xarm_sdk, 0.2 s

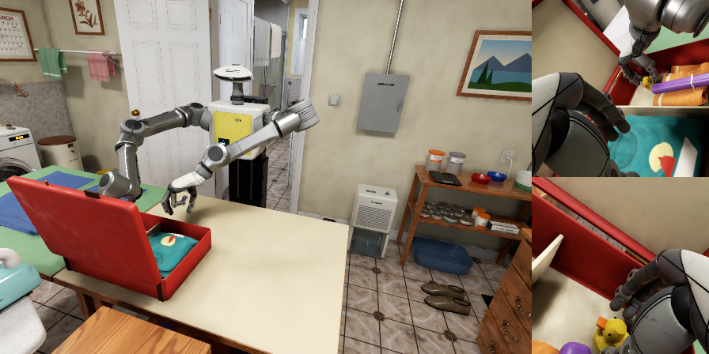R 879 -158 866, 7 -1 -100, 99 -9 7, 39, tips 14 23 134, 26 78 136, 7 78 135, -11 44 71. L 729 85 1002, 10 -10 -99, -70 71 -14, 43, tips 14 -21 134, 25 -80 136, 7 -80 135, -11 -43 71. Base. Camera 1425 613 1497, -87 -28 -40, -32 95 4
right.set_servo_cartesian([879.0, -158.0, 865.7, 175.7, 0.0, 84.8])
right.set_gripper_position(319)
right.move_thumb(14.1, 23.2, 134.2)
right.move_index(26.0, 78.2, 135.5)
right.move_middle(6.6, 78.4, 135.3)
right.move_ring(-10.6, 43.9, 71.0)
left.set_servo_cartesian([729.1, 84.9, 1002.4, -172.1, 0.1, -135.4])
left.set_gripper_position(353)
left.move_thumb(13.7, -21.0, 134.3)
left.move_index(25.4, -80.3, 135.5)
left.move_middle(6.9, -80.4, 135.5)
left.move_ring(-10.6, -43.2, 71.2)
base.move(0.0, 0.0, 0.0)

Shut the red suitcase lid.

right.set_servo_cartesian([878.7, -157.7, 875.4, 175.8, -0.1, 84.8])
right.move_thumb(14.1, 23.0, 134.2)
right.move_index(26.0, 77.8, 135.5)
right.move_middle(6.5, 77.9, 135.2)
right.move_ring(-10.6, 43.8, 70.5)
left.set_servo_cartesian([729.2, 84.9, 1002.3, -172.1, 0.1, -135.4])
left.move_thumb(13.3, -21.4, 134.2)
left.move_index(25.5, -80.7, 135.7)
left.move_middle(6.9, -80.8, 135.6)
left.move_ring(-10.6, -43.2, 71.3)
base.move(0.1, 0.0, 0.0)
